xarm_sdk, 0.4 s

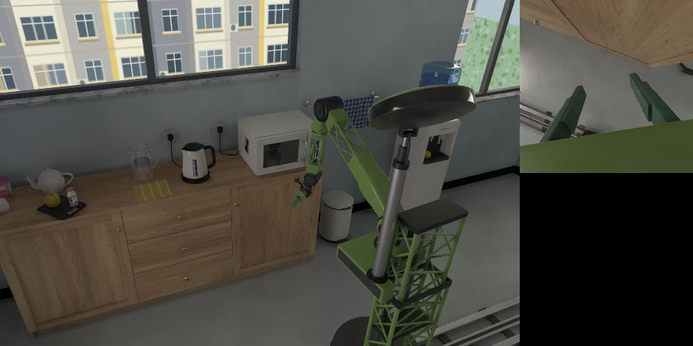R 819 45 94, 33 19 -93, 50 -87 0, 75. Base. Camera -979 1226 1568, 77 -39 -51, -45 -89 1
arm.set_servo_cartesian([818.9, 45.3, 94.4, -180.0, -22.2, 30.0])
arm.set_gripper_position(613)
base.move(0.0, 0.0, 0.0)

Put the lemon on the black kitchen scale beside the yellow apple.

arm.set_servo_cartesian([819.1, 45.5, 94.6, -180.0, -22.1, 30.0])
base.move(-1.1, -10.4, -0.4)
